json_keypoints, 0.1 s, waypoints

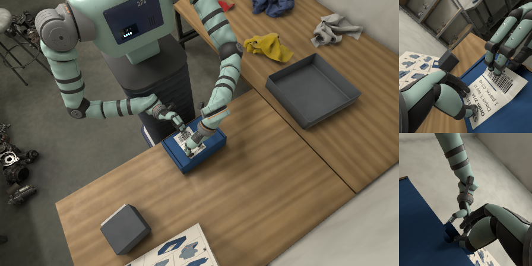R 392 -42 938, 90 8 -43, 41 19 90, 17, tips 13 23 104, 17 52 105, 4 53 105. L 476 -40 927, -2 -1 -100, -18 98 0, 27, tips 13 -20 104, 18 -60 105, 3 -59 105. Base. Camera 791 -159 1710, -41 19 -89, 53 84 -6
{"right": {"points": [283.7, -51.9, 988.6, 384.3, -45.2, 920.9, 399.4, -38.3, 954.2], "thumb": [13.3, 22.7, 103.9], "index": [16.6, 52.3, 105.0], "middle": [3.7, 52.7, 104.8]}, "left": {"points": [477.9, -38.8, 1047.4, 471.6, -16.4, 927.4, 479.9, -62.6, 927.5], "thumb": [12.7, -20.0, 104.0], "index": [17.6, -60.0, 105.4], "middle": [3.3, -59.1, 104.8]}, "base": [0.0, 0.0, 0.000]}

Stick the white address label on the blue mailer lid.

{"right": {"points": [274.9, -51.0, 990.7, 374.1, -44.9, 920.0, 391.8, -36.8, 959.0], "thumb": [12.9, 16.8, 104.0], "index": [17.4, 53.3, 105.0], "middle": [3.7, 53.8, 104.8]}, "left": {"points": [479.8, -37.8, 1043.4, 472.3, -13.0, 923.5, 481.3, -62.7, 923.3], "thumb": [12.8, -19.7, 104.6], "index": [17.6, -60.9, 104.9], "middle": [3.4, -64.1, 106.8]}, "base": [0.1, -0.1, 0.000]}
